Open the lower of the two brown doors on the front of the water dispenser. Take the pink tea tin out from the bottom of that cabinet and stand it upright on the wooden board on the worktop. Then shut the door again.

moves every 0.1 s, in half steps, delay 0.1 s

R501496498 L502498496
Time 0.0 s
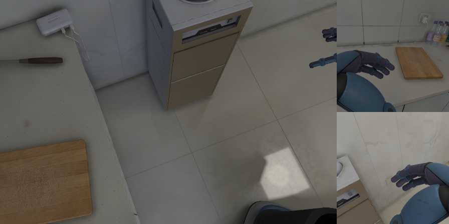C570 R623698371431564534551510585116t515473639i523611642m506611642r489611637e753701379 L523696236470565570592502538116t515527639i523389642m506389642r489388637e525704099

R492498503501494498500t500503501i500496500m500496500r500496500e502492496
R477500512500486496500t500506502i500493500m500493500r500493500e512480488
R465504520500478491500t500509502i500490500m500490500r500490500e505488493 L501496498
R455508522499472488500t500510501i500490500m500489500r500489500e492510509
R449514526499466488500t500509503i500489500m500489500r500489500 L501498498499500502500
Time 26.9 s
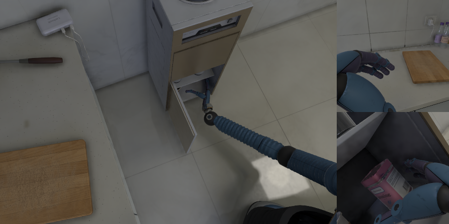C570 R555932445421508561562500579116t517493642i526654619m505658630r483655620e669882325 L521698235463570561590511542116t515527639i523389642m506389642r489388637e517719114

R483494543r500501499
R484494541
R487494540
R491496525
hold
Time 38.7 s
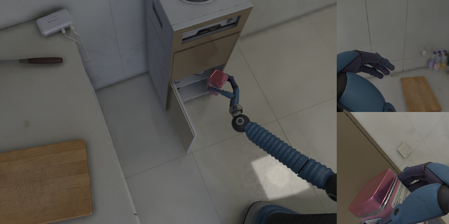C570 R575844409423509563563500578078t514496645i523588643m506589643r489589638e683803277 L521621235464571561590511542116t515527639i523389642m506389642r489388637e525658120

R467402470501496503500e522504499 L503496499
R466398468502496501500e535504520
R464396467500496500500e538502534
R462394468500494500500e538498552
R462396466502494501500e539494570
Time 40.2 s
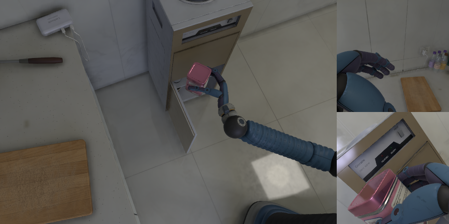C570 R540772379414509551551500586077t514496645i523588643m506589643r489589638e685799300 L521621235464571561590511542116t515527639i523389642m506389642r489388637e525658121

R439422445499492502500e442478532
R439424445500492500500e436482511
R439426445500492500500e436478518
R438426442500490500500e436470535
R436428441500490500500t500519503i499481497r501494500e432470525
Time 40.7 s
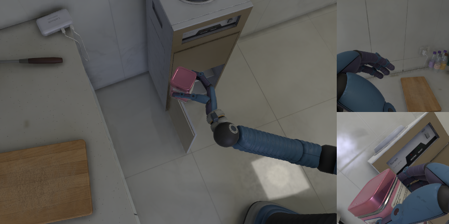C570 R522750363411508544545501590077t515496645i523588643m506589643r489589638e670794306 L521621235464571561590511542116t515527639i523389642m506389642r489388637e525658120

R434432441500490500500e429468521
R431436437502490501500e428462530
R431442437502490501500e428462521
R430446436500490500500e428454525
R426452435500488500500e427454516
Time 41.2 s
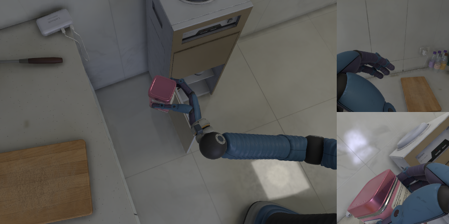C570 R503734346407508537537500593075t514497646i523587642m506588643r490588638e652785313 L521621235464571561590511542116t515527639i523389642m506389642r489388637e525658121

R427456433500488500500e426462494
R424466430500488500500e429470473
R423468431500488500500e429470467
R422474429500486500500e433468464
R422480429500488500500e435468463
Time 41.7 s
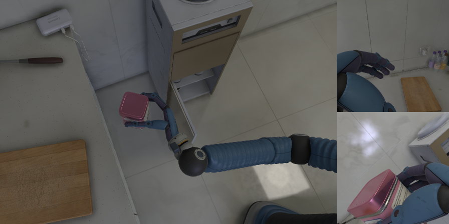C570 R481724327404508527527500596076t514497646i523587642m506588643r490588638e633775310 L521620234464571561590511542116t515527639i523389642m506389642r489388637e525658121

R422486429500488500500e436466461
R422492429498486499500e441468461
R421496431498486499500e442466459
R421500431500488500500t502518503r500494499e442462459
R422500429500488500500e443456462
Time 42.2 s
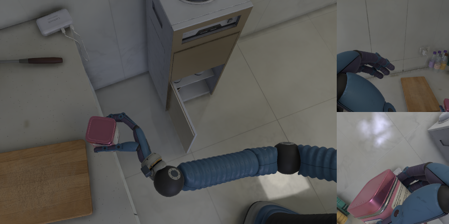C570 R459722307402509516516500599076t514497646i523587642m506588643r490588638e616767300 L521621234464571561590511542116t515527639i523389642m506389642r489388637e525658121

R422500429500486500500e440440487
R421500426500486500500e433420512
R420502432500488500500e430404520
R425508437500488500500e432400510
R434514442500490500500e439404499
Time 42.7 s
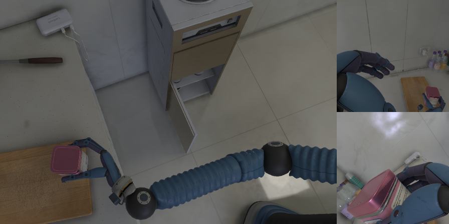C570 R436724287400508505505500600076t514496646i523587642m506587643r489587638e600749298 L521621234464571561590511542116t515527639i523389642m506389642r489388637e525657121

R448528453498492499500e448418490
R465544470e461440485
R480548485e473456486
R491542492501498498500e480468487
R497530497e485478489
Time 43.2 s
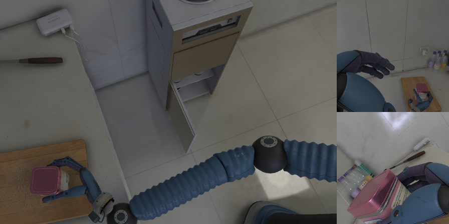C570 R423732276400507500500500600076t514496646i523587642m506587643r489587638e589731297 L521621234464571561590511542116t515527639i523389642m506389642r489388637e525657121

R501524498e490484489
R502516501e490490487
R504504502
hold
hold
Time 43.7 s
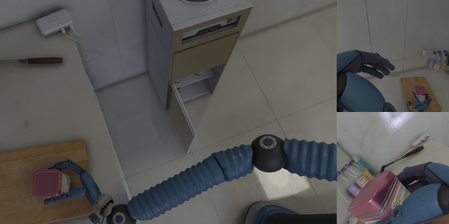C570 R422740275400508499499500600076t514496646i523587642m506587643r489587638e587728297 L521620234464571561590511542116t515527639i523389642m506389642r489388637e525657121

hold
Rt500518503i499483498m501492499r500495500
hold
R505494502
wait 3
Rt501510502i499491499m500496499r500497500
Rt500501500i500499500m500499500r500499500
Rt500499500i500501500m500501500r500501500
Rt500500498
Rt500500499i500501500m500501500r500501500
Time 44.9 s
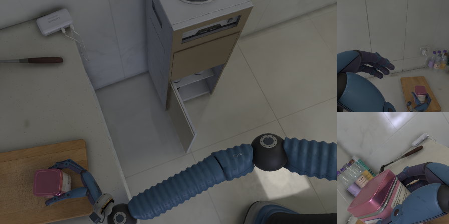C570 R422740275400508499499500600082t513492644i522588643m506589643r489589638e587728298 L521620234464571561590511542116t515527639i523389642m506389642r489388637e525657121

Rt500500499m500501500r500501500
Rt500497499i500503500m500504500r500504500
Rt501490498i500511500m500511499r500512499
Rt502482495i501516499m500515499r501515499
Rt502486497i500514499m500513499r501513499
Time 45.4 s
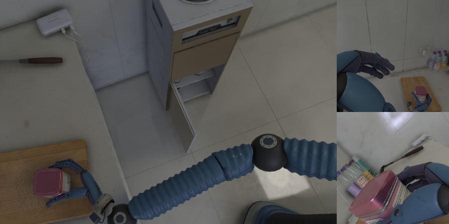C570 R422740275400508499499500600093t513486642i522594643m506595643r489595638e587728298 L521621234464571561590511542116t515527639i523389642m506389642r489388637e525657121

Rt501493499r500508500
Rt500500501i500502500r500503500
hold
Rt500502501
R514492504e500496504
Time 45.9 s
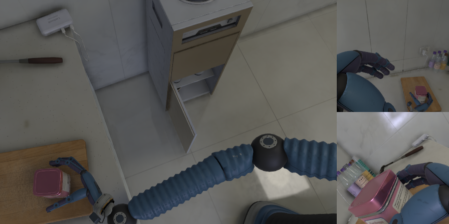C570 R422740275400508499499500600116t515474639i523608642m506607642r490608637e587728298 L521621234464571561590511542116t515527639i523389642m506389642r489388637e525657121

R538488508e518516530
R562484512e536548542
R577482510e547560547
R585478506500500500500e547548551
R592478505e548536556
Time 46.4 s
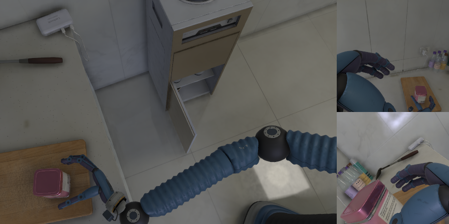C570 R433738277400509499499500600116t515476640i523608642m506607642r490608637e595736308 L521621235464571561590511542116t515527639i523389642m506389642r489388637e525657121

R595482511502502496500e550528561
R596488525507504490500e549520567
R597490538510504482500e556528562
R598494550512504477500e567552540
R598494556514506473500e576572520
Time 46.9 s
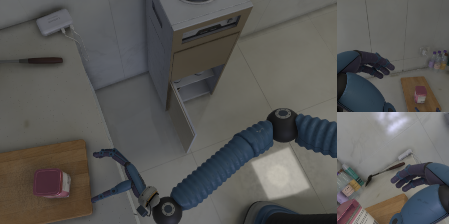C570 R456735281401515501501497600116t515476640i523608642m506607642r490608637e609744326 L521621234464571561590511542116t515527639i523389642m506389642r489388637e525658121

R597498558514506473500e577580503
R597498558514506473500e576582492
R596498560516508474500e573578484
R596504560516508474500e568562490
R592512558517508472500e563546501
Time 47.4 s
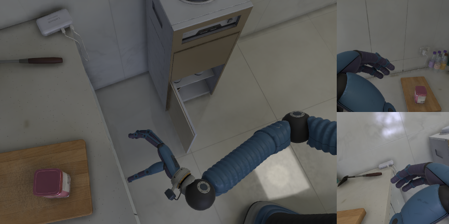C570 R484737297409540510504482598116t515476640i523608642m506607642r490608637e630763328 L521621234464571561590511542116t515527639i523389642m506389642r489388637e525658121

R589524556515508470500e561540501
R581542555516508468500e561548485
R569558552518508469500e556542487
R555576544518510469500e552542477
R540590539515510470500e542534479
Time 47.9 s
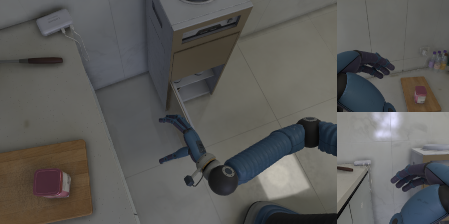C570 R507747312424561523503467594116t515476640i523608642m506607642r490608637e647775327 L521620234464571561590511542116t515527639i523389642m506389642r489388637e525658121

R526598531515508471500e532520492
R517604525514506473500e522510501
R510606522513506475500e514508497
R506606522512506477500e507506494
R506606520512506477500e504506491
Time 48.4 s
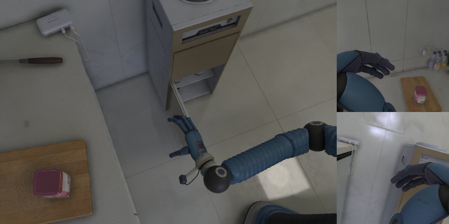C570 R515775321444574537499454589116t515476640i523608642m506607642r490608637e656781325 L521620234464571561590511542116t515527639i523389642m506389642r489388637e525658121

R506606520512506477500e500506489
R507608518512506477500e496506485
R506606520512506477500e490506483
R505606519511506474500e485506478
R505606519511506474500e480504476
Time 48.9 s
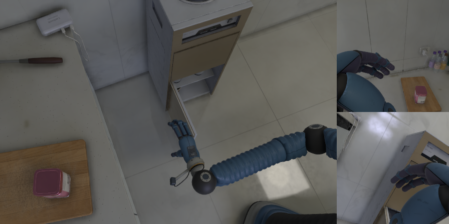C570 R517804327463579549493445583116t515476640i523608642m506607642r490608637e656782322 L521620234464571561590511542116t515527639i523389642m506389642r489388637e525658120

R505606518512504477500e477504472
R506600520511504479500e475502472
R506592516509504480500e472502470
R503566512506504485500e474500474
R504530506
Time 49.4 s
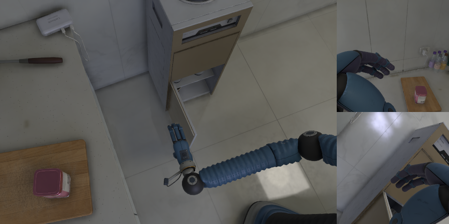C570 R519833332483579559484439578116t515476640i523608642m506607642r490608637e650783315 L521620234464571561590511542116t515527639i523389642m506389642r489388637e525658121

hold
R502496501
hold
R500510500t500502501i500499500m500499500r500497500
R498536499t500508503i500495501m500497500
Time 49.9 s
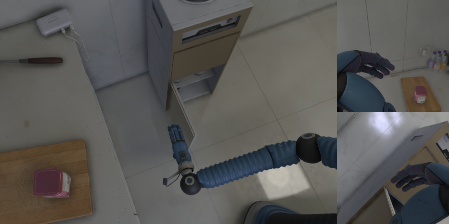C570 R520837333486579560483438577116t515476640i523608642m506607642r490608637e649783314 L521620234464571561590511542116t515527639i523389642m506389642r489388637e525658121

R500564500t500502501i500498500m500499500r500499500
R500586500i500499500m500498500r500499500e475502463
R504594500e471502461
R514588504e480504465
R533568506500498500500e504510482
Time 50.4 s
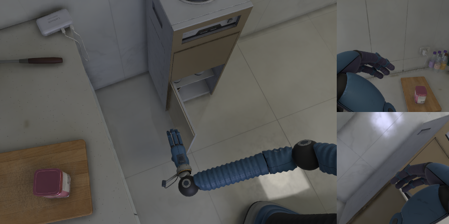C570 R519855333486579560483438577111t515479641i523605642m506605642r490606637e645784306 L521620234464571561590511542116t515527639i523389642m506389642r489388637e525658121

R556538511e538514508
R572516516502498501500e562518527
R577506519502498501500e570518535
R578500521502498501500e573514538
R579498528504498502500e574508541
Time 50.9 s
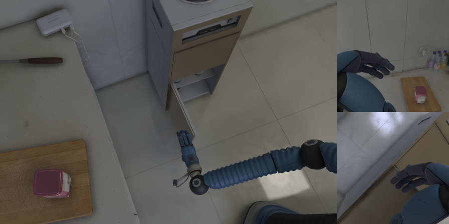C570 R534866336485578561482437576111t515478641i523605642m506605642r490605637e657788310 L521620234464571561590511542116t515527639i523389642m506389642r489388637e525658121

R581500534504498502500e573504543
R580502537504498500500e571502542
R576500542504498500500e567496542
R573500547504496502500
R571498553
